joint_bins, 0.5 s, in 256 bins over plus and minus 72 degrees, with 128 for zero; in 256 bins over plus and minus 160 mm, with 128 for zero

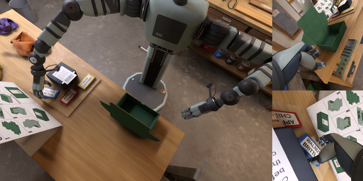R joints 93 56 44 51 13 -26 -79, 578 -517 34, 0 -1 -100, 98 19 0, 68, tips 13 -1 104, 18 80 106, 3 79 105, -11 80 102. L joints 108 85 69 125 41 -7 -84, 418 240 161, -1 -22 -98, -76 64 -13, 26, tips 13 -20 104, 17 -59 105, 4 -59 105, -10 -59 102. Torso joints 764. Base. Camera 740 19 805, -45 -8 -89, -37 92 11

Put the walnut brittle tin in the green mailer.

125 127 128 127 126 128 129 216 128 128 128 128 128 128 128 127 128 128 128 128 128 128 128 128 128 128 128 84 128 128 128 128 128 128 128 128 128 128 128 128 128 128 128 128
